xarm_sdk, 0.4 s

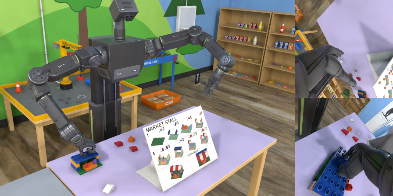R 274 -379 52, 1 -1 -100, 2 100 -1, 9, tips 15 25 91, 14 56 92, 5 37 62, -9 34 55, -18 33 50. L 496 311 300, 2 -80 -60, 53 -50 69, 81, tips 13 10 103, 18 -89 104, 3 -90 105, -11 -90 102, -24 -88 86. Base. Camera 1355 -1004 865, -67 64 -37, 68 73 3
right.set_servo_cartesian([274.1, -378.7, 51.5, -179.6, 0.4, 178.8])
right.set_gripper_position(99)
right.move_thumb(14.9, 24.6, 90.7)
right.move_index(14.2, 56.1, 92.1)
right.move_middle(5.0, 37.0, 61.9)
right.move_ring(-8.5, 34.2, 55.5)
right.move_little(-18.2, 33.0, 50.0)
left.set_servo_cartesian([495.6, 310.9, 300.4, 130.9, 24.3, 21.1])
left.set_gripper_position(850)
left.move_thumb(12.6, 10.3, 103.3)
left.move_index(17.7, -89.0, 104.3)
left.move_middle(3.4, -89.5, 105.2)
left.move_ring(-10.5, -90.1, 102.1)
left.move_little(-23.6, -87.9, 85.7)
base.move(0.0, 0.0, 0.0)

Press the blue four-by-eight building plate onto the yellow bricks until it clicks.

right.set_servo_cartesian([274.6, -378.8, 66.6, -180.3, 0.3, 178.9])
right.set_gripper_position(156)
right.move_thumb(13.4, 20.0, 92.8)
right.move_index(14.6, 56.0, 91.8)
right.move_middle(5.0, 37.0, 62.0)
right.move_ring(-8.5, 34.2, 55.6)
right.move_little(-18.0, 33.1, 49.9)
left.set_servo_cartesian([496.7, 309.0, 300.8, 131.0, 24.3, 21.1])
left.move_index(17.8, -89.0, 104.3)
left.move_middle(3.4, -89.5, 105.3)
base.move(0.0, -0.1, 0.0)
